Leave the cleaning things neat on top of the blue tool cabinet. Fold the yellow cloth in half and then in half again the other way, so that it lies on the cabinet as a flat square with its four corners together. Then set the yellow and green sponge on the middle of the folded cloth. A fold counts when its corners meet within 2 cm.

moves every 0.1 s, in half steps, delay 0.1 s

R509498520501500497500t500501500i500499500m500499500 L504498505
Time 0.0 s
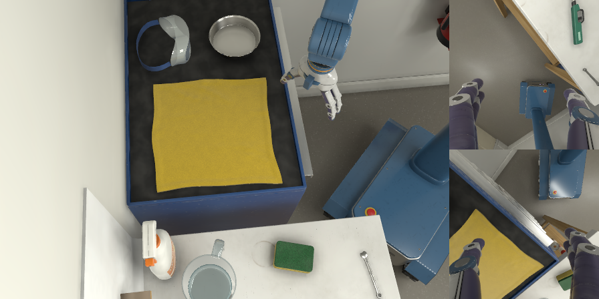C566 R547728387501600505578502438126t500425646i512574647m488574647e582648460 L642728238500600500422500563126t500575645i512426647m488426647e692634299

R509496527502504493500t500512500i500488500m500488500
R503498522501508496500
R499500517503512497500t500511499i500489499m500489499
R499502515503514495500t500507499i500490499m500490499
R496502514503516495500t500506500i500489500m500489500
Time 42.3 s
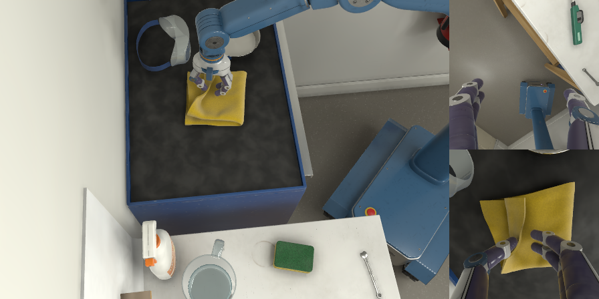C566 R487751409497600499599503486021t500481646i512518646m488518647e568665424 L641727237500600500422500563126t500575645i512426647m488426647e692634299

R504496511501502508500t500496500i500504500m500503500
R487498511499502517500t500485500i500516500m500515500
R474496511498502524500t500473500i500527500m500527500
R466488507497502528500t500471500i500529500m500529500
R475456494497506522500
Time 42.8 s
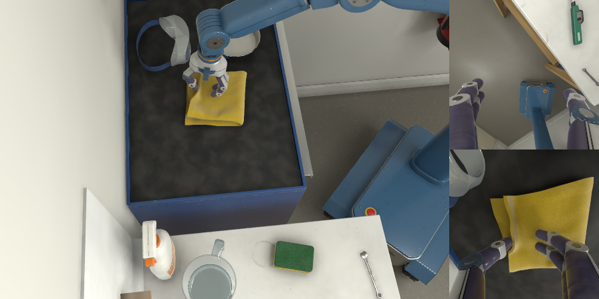C566 R481752409487599497598513486045t500468646i512530647m488530647e568665425 L641727237500600500422500563126t500575645i512426647m488426647e692634299

R490426478498510513500
R518426458498518507500
R543448446496528501500
R560472440497534497500
R568488439496538493500
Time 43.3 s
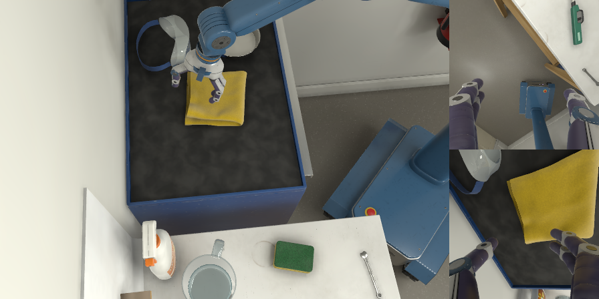C566 R478739398475597497594523474086t500448646i512551647m488550647e570655424 L641727237500600500422500563126t500575645i512426647m488426647e692634299

R569496437495538491500
R569496437495538491500
R569496435496538493500
R569494435494538494500
R569496435494536494500
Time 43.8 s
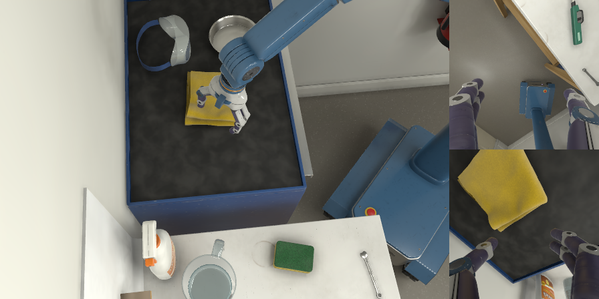C566 R494738378480598500581516444086t500448646i512551647m488550647e574645418 L641727237500600500422500563126t500575645i512426647m488426647e692634299

R567496435493536492500
R566496432493538492500
R563500430493538492500
R559502430494536496500
R555504425494536500500
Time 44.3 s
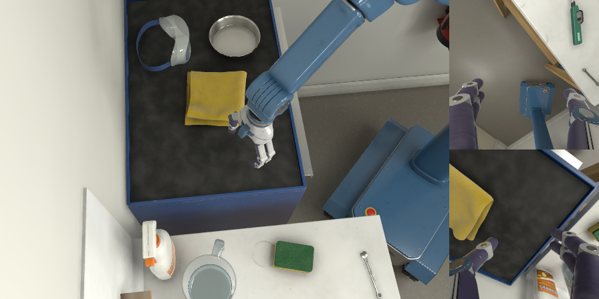C566 R510738358486599500559508419086t500448646i512551647m488550647e579639405 L641727237500600500422500563126t500575645i512426647m488426647e692634299

R550508422492536503500
R547510421492536503500
R547512419492536503500
R544512418492536503500
R546514417492536503500
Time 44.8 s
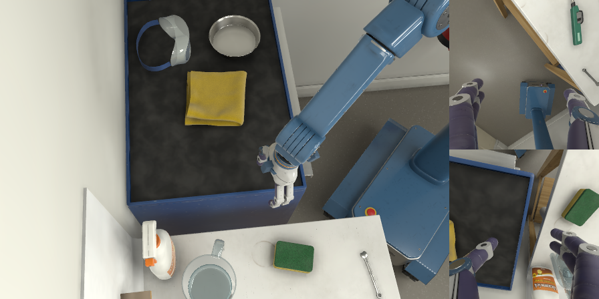C566 R523741335485599499529504404086t500448646i512551647m488550647e587639386 L641727237500600499422500563126t500575645i512426647m488426647e692634299

R547516421494534502500
R549524427494534502500
R550536435496534501500
R545552447498526501500
R544566460500518500500
